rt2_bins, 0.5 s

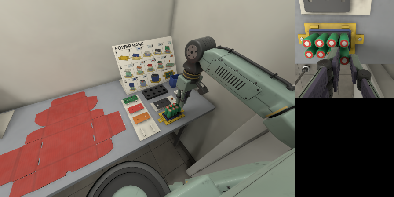R 489 -319 110, 0 -1 -100, 9 -100 1, 16. Base. Head -22 46. Camera 231 -31 489, 64 -26 -72, -38 -93 0

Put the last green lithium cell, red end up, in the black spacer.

0 129 128 126 127 128 127 232 128 128 128 128 128
